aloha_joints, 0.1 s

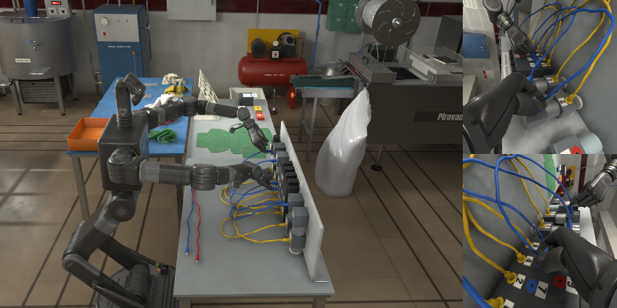R joints 93 15 -112 66 102 -19 -58, 655 17 112, 66 0 -75, -2 100 -3, 0, tips 16 40 123, 16 57 124, 7 45 63, -10 42 56, -22 42 51. L joints 90 48 -92 65 126 -46 -106, 657 283 175, 66 0 -75, 3 100 3, 0, tips 17 -40 125, 18 -53 126, 6 -44 65, -10 -41 58, -21 -40 53. Torso joints 305. Base. Camera 357 -1602 1181, 6 88 -48, 100 -5 3
[1.565, 0.843, -1.604, 1.142, 2.206, -0.800, -1.846, 0.00, 0.017, -0.040, 0.125, 0.018, -0.053, 0.126, 0.006, -0.044, 0.065, -0.010, -0.041, 0.058, -0.021, -0.040, 0.053, 1.629, 0.268, -1.950, 1.158, 1.775, -0.338, -1.014, 0.00, 0.016, 0.040, 0.123, 0.016, 0.057, 0.124, 0.007, 0.045, 0.063, -0.010, 0.042, 0.056, -0.022, 0.042, 0.051, 0.305, 0.000, 0.000, 0.000]

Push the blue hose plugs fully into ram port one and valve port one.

[1.557, 0.772, -1.579, 1.020, 2.216, -0.850, -1.923, 0.00, 0.017, -0.054, 0.120, 0.019, -0.038, 0.120, 0.006, -0.045, 0.064, -0.011, -0.042, 0.057, -0.021, -0.041, 0.052, 1.569, 0.241, -1.843, 1.027, 1.856, -0.433, -1.221, 0.00, 0.016, 0.046, 0.121, 0.017, 0.052, 0.123, 0.007, 0.045, 0.064, -0.010, 0.042, 0.057, -0.021, 0.042, 0.052, 0.305, 0.000, 0.000, 0.000]
